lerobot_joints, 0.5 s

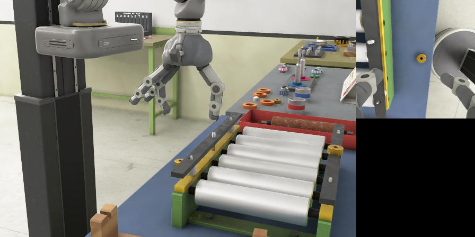R joints 0 27 -16 125 4 35 135, 477 -104 977, 0 -1 -100, -98 -18 0, 98, tips 0 -68 176, 30 124 157, 0 53 178, -30 119 162. Torso joints 858. Base. Camera 995 -951 1248, -52 81 -29, 84 54 1
{"j1.pos": -0.3, "j2.pos": 26.5, "j3.pos": -15.8, "j4.pos": 124.8, "j5.pos": 4.2, "j6.pos": 35.2, "j7.pos": 135.1, "grip.pos": 64, "thumb_x.pos": 0.0, "thumb_y.pos": -67.7, "thumb_z.pos": 176.2, "index_x.pos": 30.3, "index_y.pos": 124.3, "index_z.pos": 156.6, "middle_x.pos": 0.0, "middle_y.pos": 53.4, "middle_z.pos": 178.1, "ring_x.pos": -30.3, "ring_y.pos": 119.2, "ring_z.pos": 161.8, "t1.pos": 858.0, "forward.pos": 0.0, "left.pos": 0.0, "turn_left.pos": 0.0}

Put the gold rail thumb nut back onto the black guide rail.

{"j1.pos": 5.2, "j2.pos": 36.6, "j3.pos": -9.0, "j4.pos": 127.8, "j5.pos": 14.0, "j6.pos": 19.3, "j7.pos": 134.0, "grip.pos": 39, "thumb_x.pos": 0.0, "thumb_y.pos": -50.3, "thumb_z.pos": 175.8, "index_x.pos": 30.3, "index_y.pos": 124.4, "index_z.pos": 156.5, "middle_x.pos": 0.0, "middle_y.pos": 30.8, "middle_z.pos": 160.0, "ring_x.pos": -30.3, "ring_y.pos": 124.3, "ring_z.pos": 156.5, "t1.pos": 858.0, "forward.pos": 0.2, "left.pos": 0.0, "turn_left.pos": 0.0}
